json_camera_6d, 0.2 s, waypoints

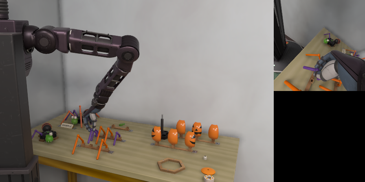R -214 181 1303, 15 99 6, -87 11 48, 6, tips 13 30 105, 20 48 105, 5 49 105, -9 35 47, -18 35 43. Base. Camera 611, 0 -97 -24
{"arm": {"position": [-0.214, 0.181, 1.303], "rotation": [-0.463, 0.128, -0.877, -0.873, 0.105, 0.476], "gripper": 0.006, "thumb": [0.013, 0.030, 0.105], "index": [0.020, 0.048, 0.105], "middle": [0.005, 0.049, 0.105], "ring": [-0.009, 0.035, 0.047], "little": [-0.018, 0.035, 0.043]}, "base": [0.000, 0.000, 0.000]}

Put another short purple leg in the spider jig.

{"arm": {"position": [-0.253, 0.149, 1.314], "rotation": [-0.555, 0.108, -0.825, -0.823, 0.071, 0.564], "gripper": 0.000, "thumb": [0.013, 0.042, 0.101], "index": [0.019, 0.044, 0.103], "middle": [0.005, 0.042, 0.103], "ring": [-0.008, 0.035, 0.047], "little": [-0.018, 0.035, 0.043]}, "base": [0.000, 0.000, 0.000]}
